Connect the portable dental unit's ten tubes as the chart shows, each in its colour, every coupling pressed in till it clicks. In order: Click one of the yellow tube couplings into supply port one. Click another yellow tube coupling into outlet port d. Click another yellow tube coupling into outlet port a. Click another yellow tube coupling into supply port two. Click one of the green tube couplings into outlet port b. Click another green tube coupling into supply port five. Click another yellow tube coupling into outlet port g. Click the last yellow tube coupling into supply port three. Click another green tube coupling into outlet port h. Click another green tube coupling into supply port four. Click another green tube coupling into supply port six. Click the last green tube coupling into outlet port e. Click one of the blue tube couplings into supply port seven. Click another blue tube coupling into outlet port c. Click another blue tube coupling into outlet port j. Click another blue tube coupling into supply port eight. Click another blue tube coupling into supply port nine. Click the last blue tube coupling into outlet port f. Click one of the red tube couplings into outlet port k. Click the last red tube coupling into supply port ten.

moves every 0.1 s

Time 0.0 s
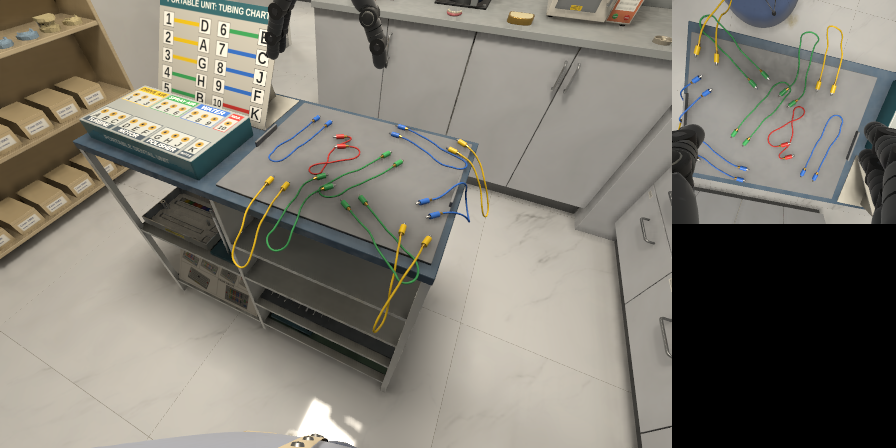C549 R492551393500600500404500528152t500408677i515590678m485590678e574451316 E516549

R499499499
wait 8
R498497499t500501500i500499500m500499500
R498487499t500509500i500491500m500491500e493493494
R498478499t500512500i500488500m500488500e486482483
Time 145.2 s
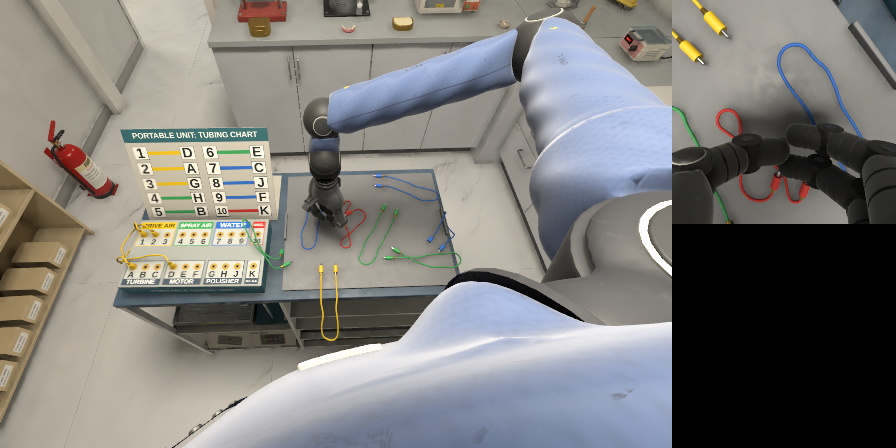C559 R490706383500600500428500570000t500493658i515510659m485506659e589580393 E475558

hold
hold
R498498499
hold
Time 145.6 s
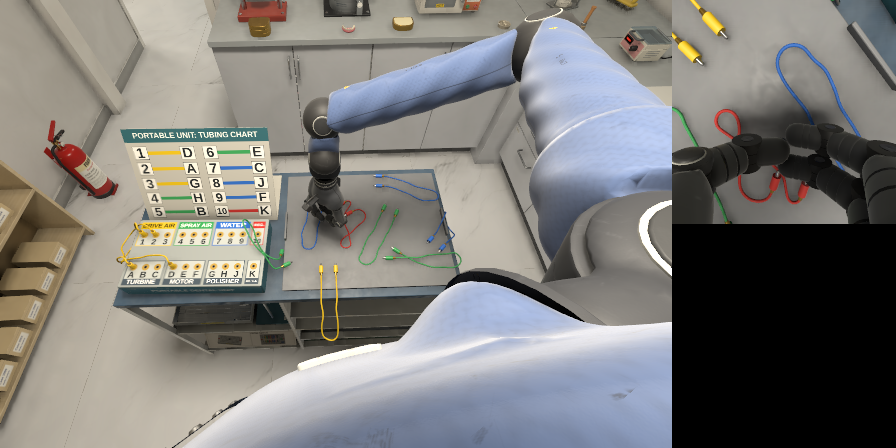C559 R489706383500600500428500570000t500493658i515510659m485506659e589580393 E475558

hold
hold
R501502500
R502506501
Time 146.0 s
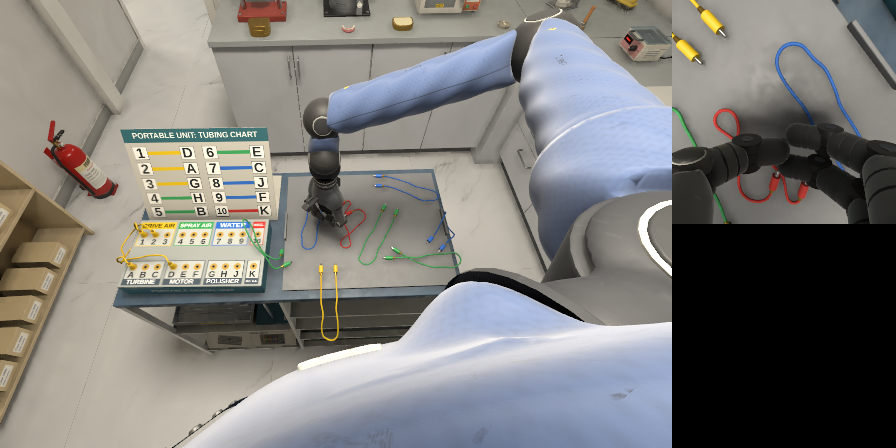C559 R490707383500600500428500570000t500493658i515510659m485506659e589581393 E475558

R503509501
R503510502
R503511503
R504511503
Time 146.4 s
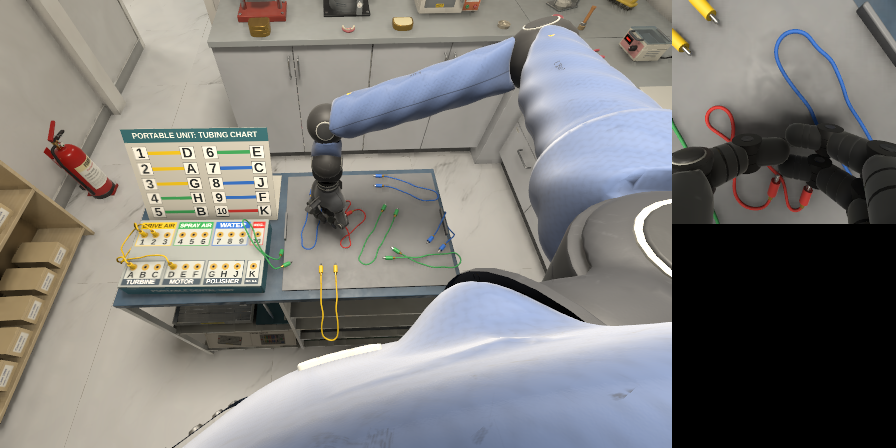C559 R491712385500600500428500570000t500493658i515510659m485506659e590583392 E475558

R504511502
R503510503
R503508503
R503505502
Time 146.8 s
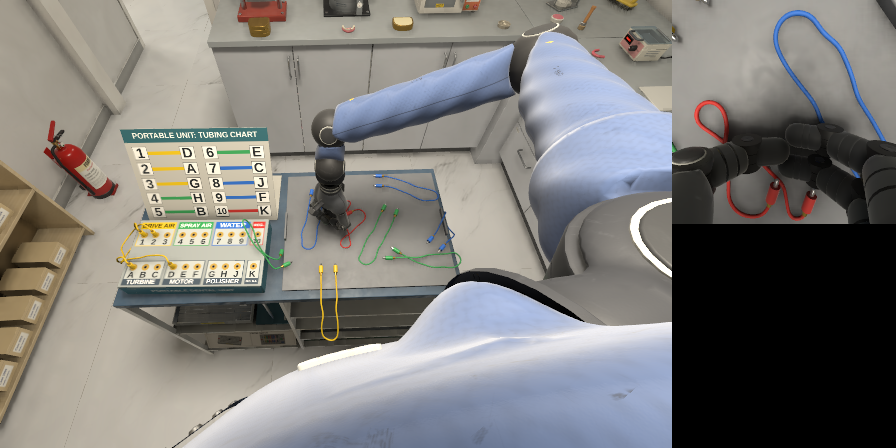C559 R493717387500600500428500570000t500493658i515510659m485506659e591585391 E475558

R503503502
R503503503
R503503502
R502502501
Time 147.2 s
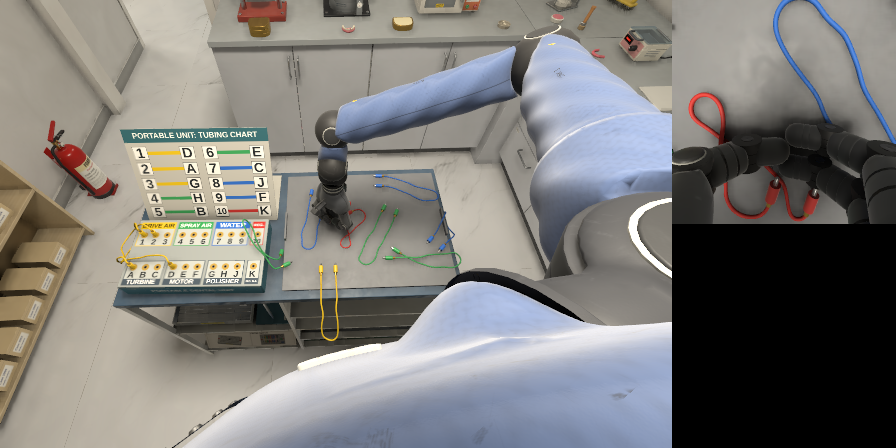C559 R494719388500600500428500570000t500493658i515510659m485506659e592586390 E475558

hold
hold
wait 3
R501498498
hold
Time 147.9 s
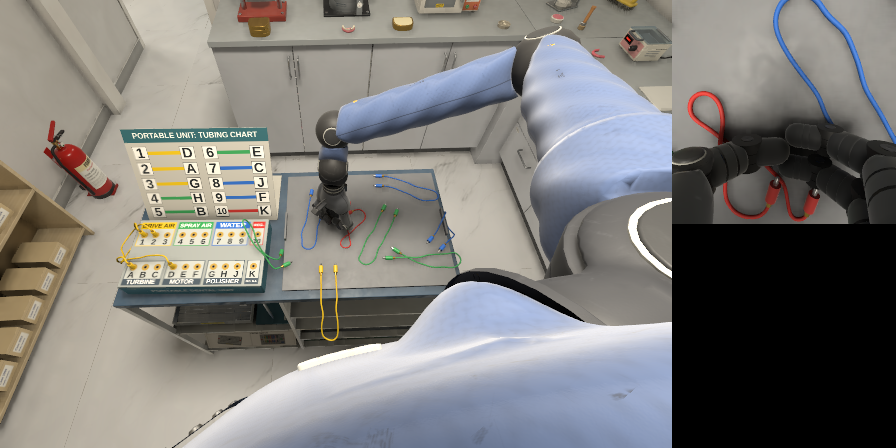C559 R495719388500600500428500570000t500493658i515510659m485506659e592586390 E475558

hold
hold
R499499499t500499500i500501500m500501500
Rt500491501i500507501m500509501e499497501
Rt500483503i500513501m500515501
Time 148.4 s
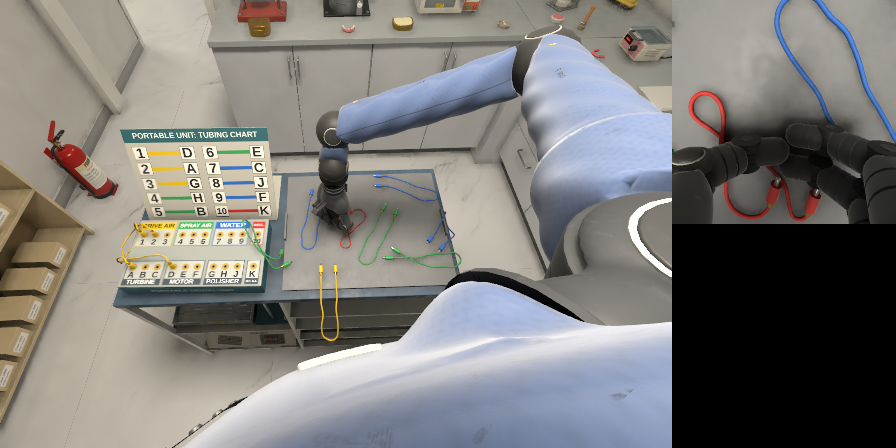C559 R495719388500600500428500570000t500491658i515512660m485507659e592586390 E475558

Rt500481501i500514500m500518500
Rt500487500i500510500m500513500
hold
hold
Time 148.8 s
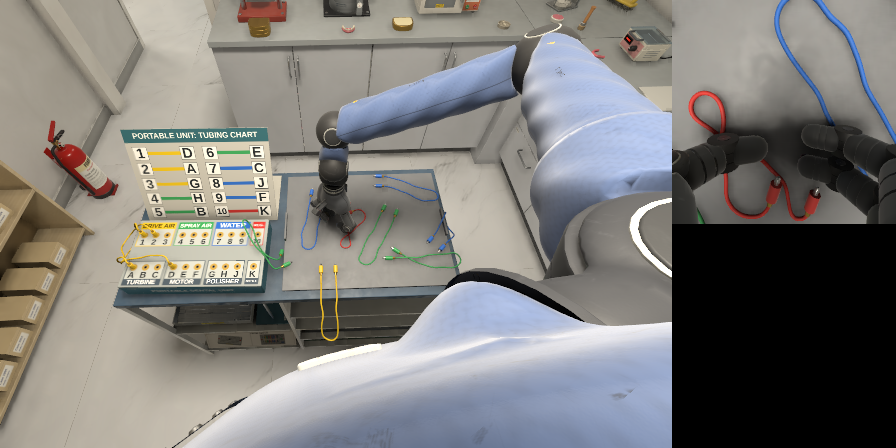C559 R495719388500600500428500570029t500473659i515525660m485524660e592585390 E475558

hold
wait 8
R500497499
R500495499
R499494499
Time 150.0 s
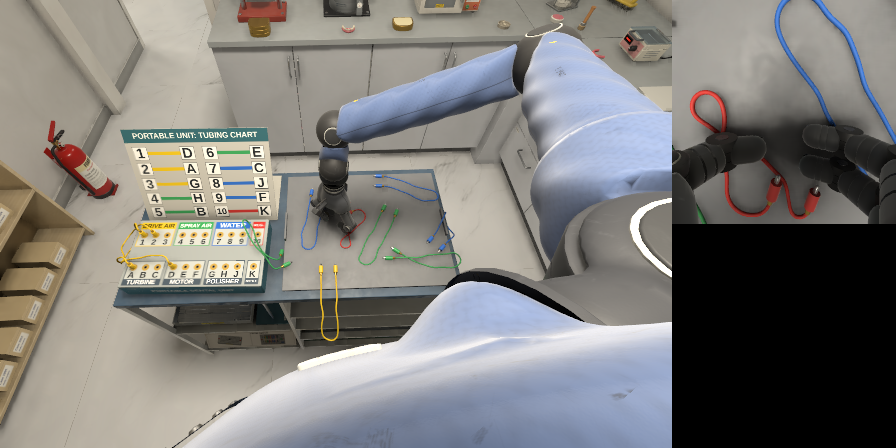C559 R495718388500600500428500570030t500473659i515526660m485525660e592585390 E475558

R499493499
R501490501
R504488503
R506487505
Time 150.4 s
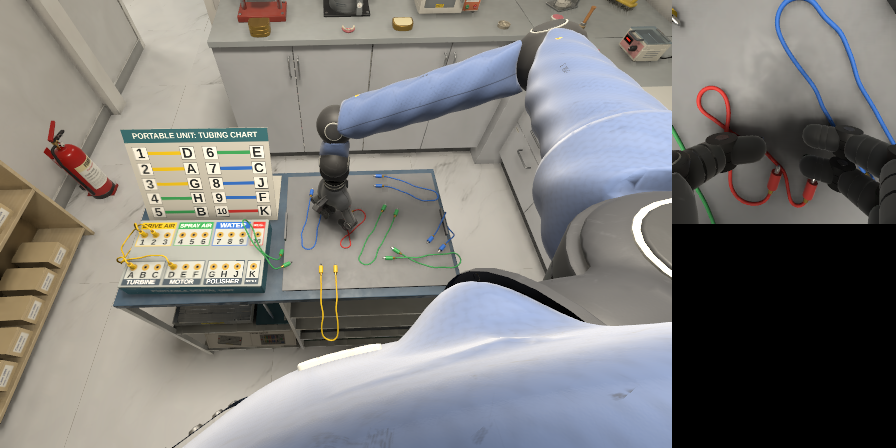C559 R496715389500600500428500570030t500473659i515526660m485525660e594583390 E475558

R508486507
R508487507
R506489505
R504492503
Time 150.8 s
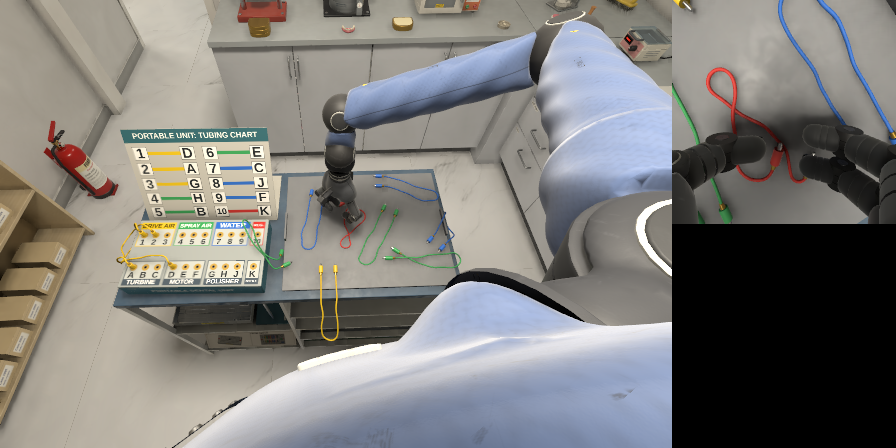C559 R499710392500600500428500570030t500473659i515526660m485525660e597580390 E475558

R501495501
hold
hold
hold
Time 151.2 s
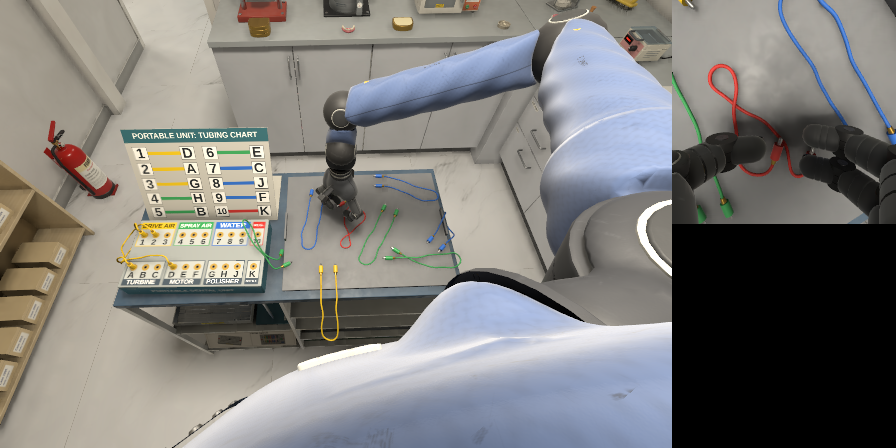C559 R499709393500600500428500570030t500473659i515526660m485525660e598579390 E475558

R506487499t500498500i500502500m500502500
R510474497
R503462492m500502500e511480500
R490457486500500500500e498479505
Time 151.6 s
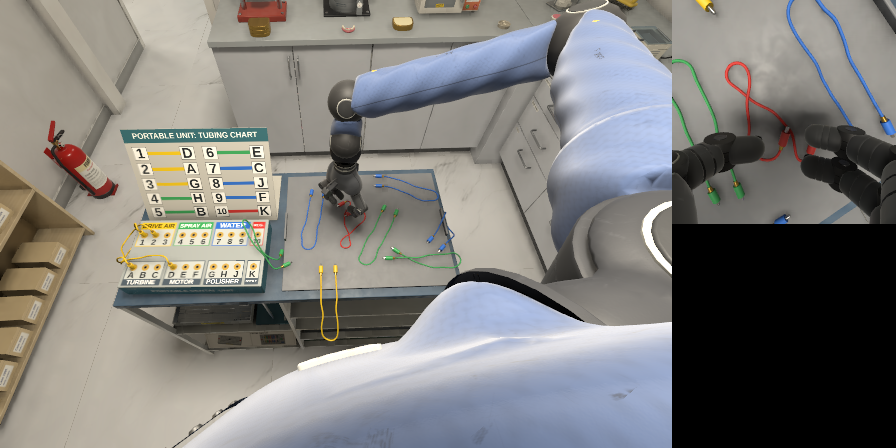C559 R501699392499600500428499570034t500471659i515527660m485527660e602574389 E475558

R473457481
R460461477
R454464476
R453465476e456488516
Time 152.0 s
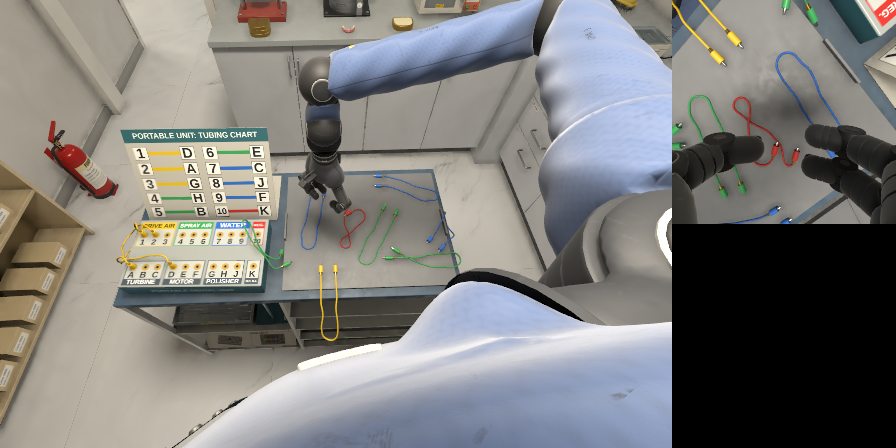C559 R487682383499600501428499570034t500471659i515527660m485527660e590568395 E475558

R453465475e453486515
R454465475e451485513
R454466475e451485511
R454466476e451481509
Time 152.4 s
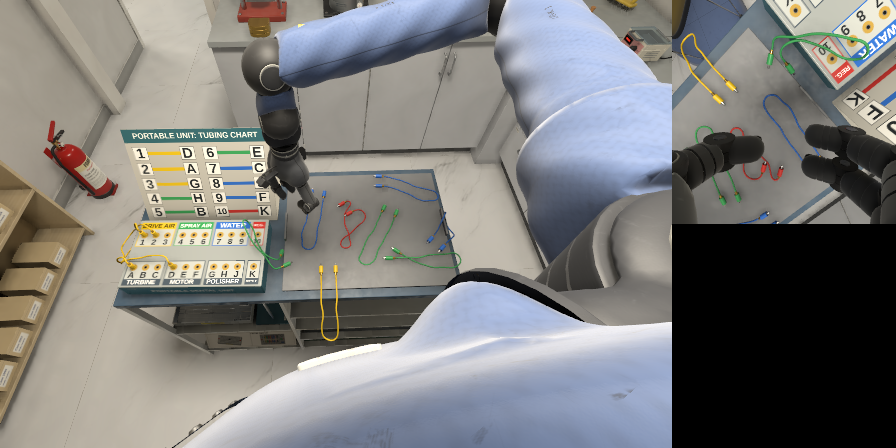C559 R467667372499600500428499570034t500471659i515527660m485527660e568561401 E475558

R456467477e449466507
R460470479
R467475482e458443500
R477483486e466437497
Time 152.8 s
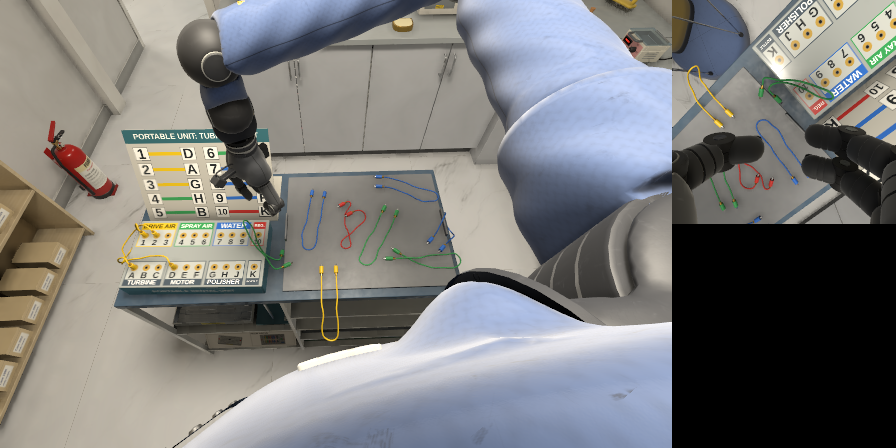C559 R450655363500600500428500570034t500471659i515528660m485527660e546545403 E475558

R486486492e480457496
hold
hold
hold
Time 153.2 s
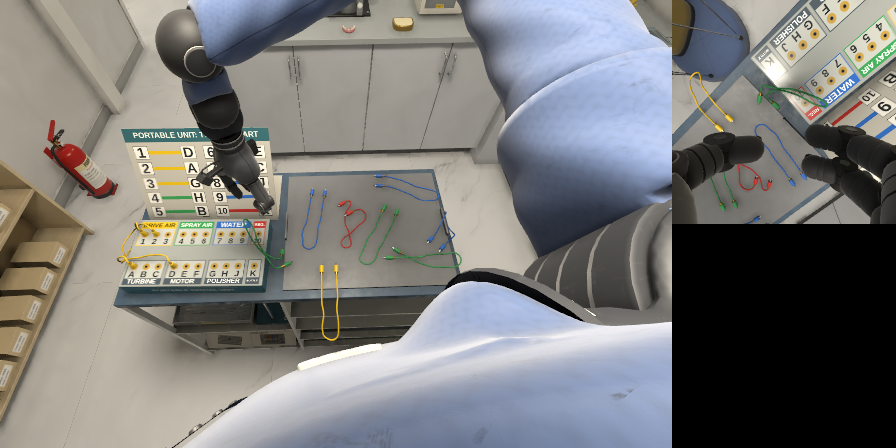C559 R447652362500600500428500570034t500471659i515528660m485527660e541533402 E475558

hold
hold
hold
R498499498
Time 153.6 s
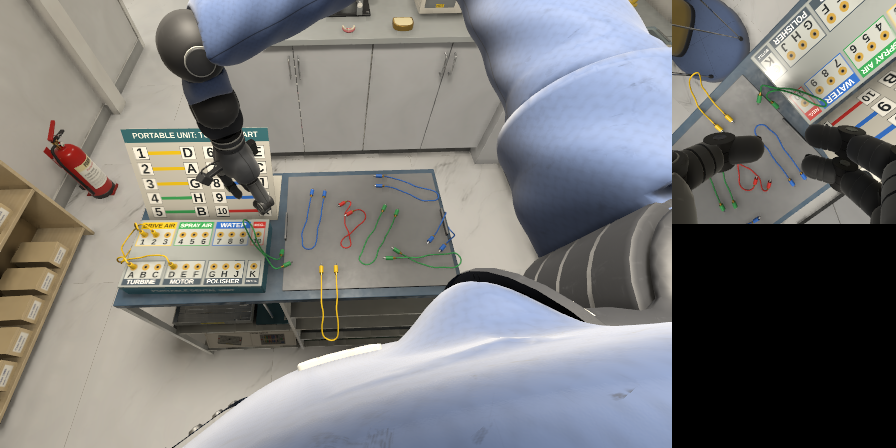C559 R447652362500600500428500570034t500471659i515528660m485527660e541533402 E475558

R499499498
hold
hold
hold
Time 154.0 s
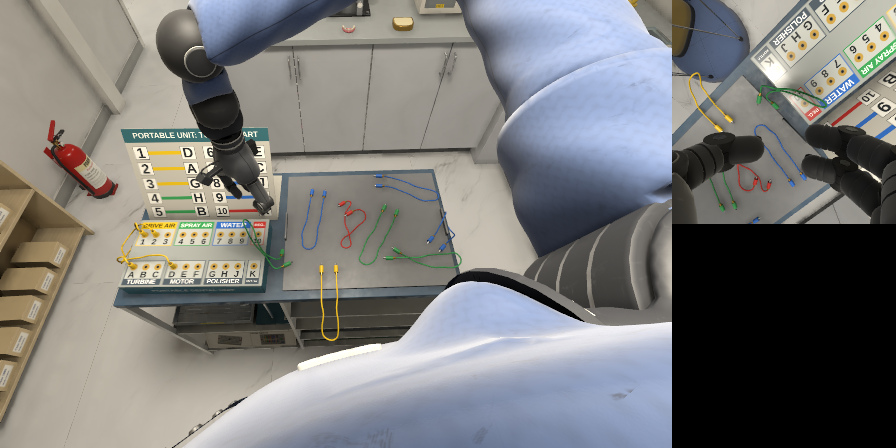C559 R446652362500600500428500570034t500471659i515528660m485527660e541533402 E475558

R500504495500496501500t500502500i500499500e500494499
R501508493500491502500t500505498i500497499m500497499e500486498
R501505495501483504500t500504500i500497500m500497500e508491499
R501502497501475506500t500503499i500498499m500498499e517500500
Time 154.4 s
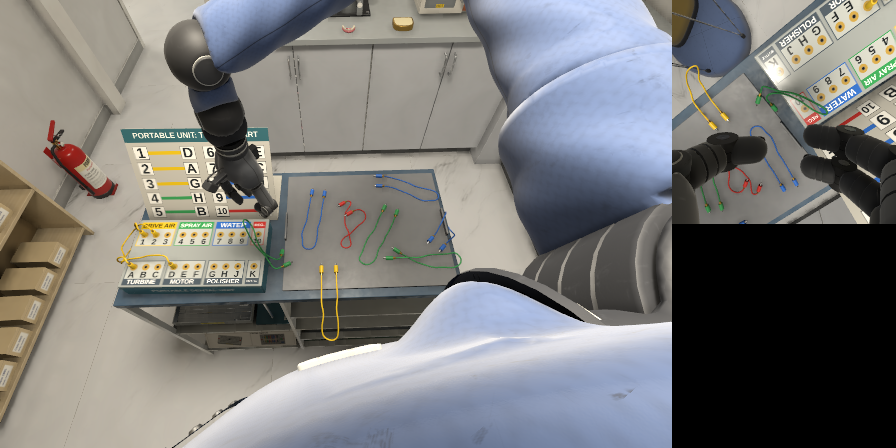C559 R447655360497600500419497558029t500474658i515526660m485526660e541529401 E475558

R502500498501471507500t500506498i500495498m500495498
R502501498502469507500t500499500i500499500m500499500e528514502
R501501498504468507500t500503499i500496499m500496499
R500501497505467508500t500498502i500500502m500500502
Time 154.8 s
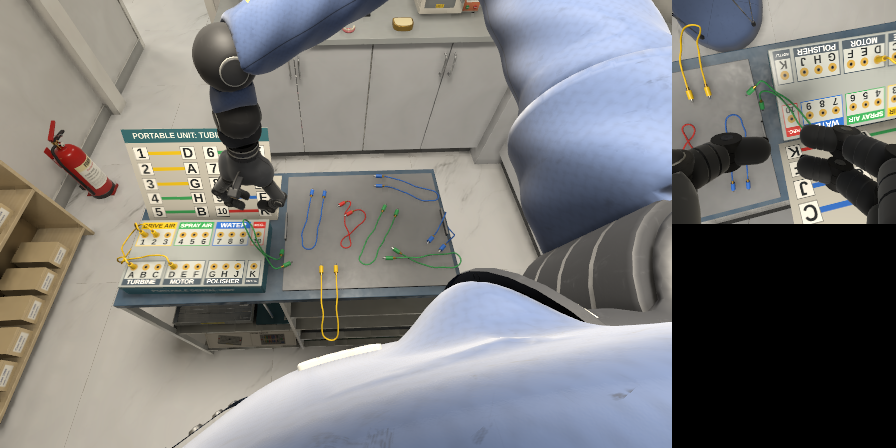C559 R447655360486599500402487514024t500476657i515523659m485523659e550533402 E475558

R500501497505468508500t500502500i500498500m500498500
R500501497506468507500t500498501i500501501m500501501
R500501498508468508500t500499500e525506498
R501501498508469508500t500499501
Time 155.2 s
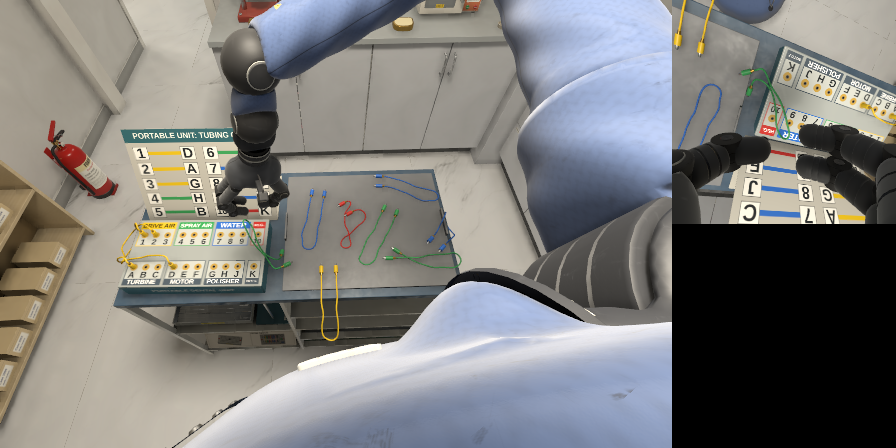C559 R447656360475597500410477464024t500476658i515522660m485522660e560535401 E475558

R501501498509469508500
R501501498510469508500
R501501497511469508500e526508496
R500501497511470508500
